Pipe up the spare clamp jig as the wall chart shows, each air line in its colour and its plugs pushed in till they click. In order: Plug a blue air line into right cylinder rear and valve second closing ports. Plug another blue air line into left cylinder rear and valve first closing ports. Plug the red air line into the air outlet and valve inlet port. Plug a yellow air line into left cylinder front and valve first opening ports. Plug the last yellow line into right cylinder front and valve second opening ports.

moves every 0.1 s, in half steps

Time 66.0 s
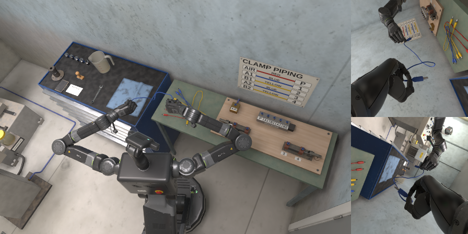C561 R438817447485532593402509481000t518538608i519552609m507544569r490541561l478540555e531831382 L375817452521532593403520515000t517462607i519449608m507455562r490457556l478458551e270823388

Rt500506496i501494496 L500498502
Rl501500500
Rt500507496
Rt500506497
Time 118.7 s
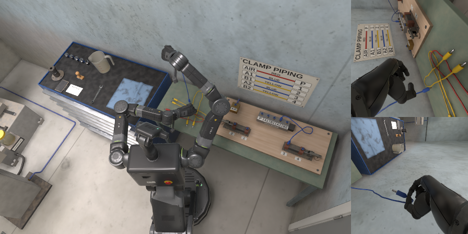C561 R450761486527564571407500536000t519539607i520552609m507545562r490544556l478542551e505780413 L458865460508562578401500511011t517471606i518435607m506456574r490460566l478460559e355833448

hold
hold
hold
hold
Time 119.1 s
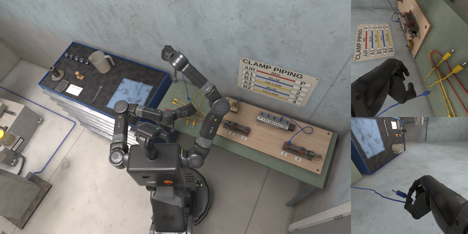C561 R450761486527564571407500536000t519539607i520552609m507545562r490544556l478542551e505780413 L458865460508562578401500511011t517471606i518435607m506456574r490460566l478460559e355833448

hold
hold
hold
hold
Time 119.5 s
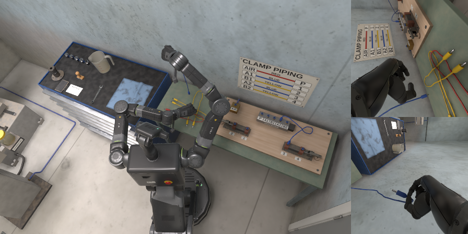C561 R450761486527564571407500536000t519539607i520552609m507545562r490544556l478542551e505780413 L458865460508562578401500511011t517471606i518435607m506456574r490460566l478460559e355833448

hold
hold
hold
hold
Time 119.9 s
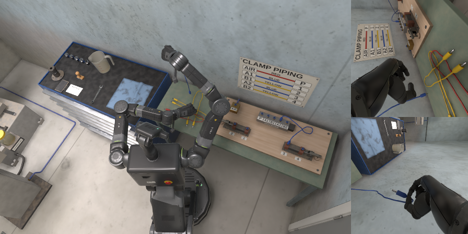C561 R450761486527564571407500536000t519539607i520552609m507545562r490544556l478542551e505780413 L458865460508562578401500511011t517471606i518435607m506456574r490460566l478460559e355833448

hold
hold
hold
hold
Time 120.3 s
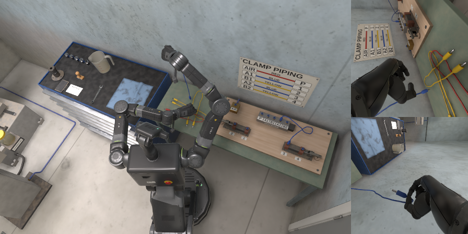C561 R450761486527564571407500536000t519539607i520552609m507545562r490544556l478542551e505780413 L458865460508562578401500511011t517471606i518435607m506456574r490460566l478460559e355833448

hold
hold
hold
hold
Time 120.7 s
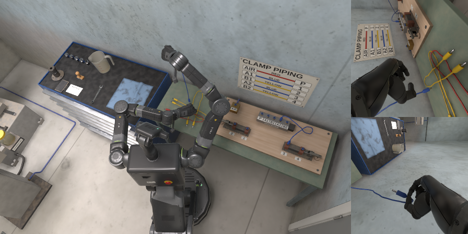C561 R450761486527564571407500536000t519539607i520552609m507545562r490544556l478542551e505780413 L458865460508562578401500511011t517471606i518435607m506456574r490460566l478460559e355833448

hold
hold
hold
hold
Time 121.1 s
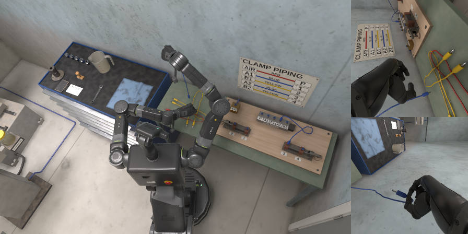C561 R450761486527564571407500536000t519539607i520552609m507545562r490544556l478542551e505780413 L458865460508562578401500511011t517471606i518435607m506456574r490460566l478460559e355833448

hold
hold
hold
hold
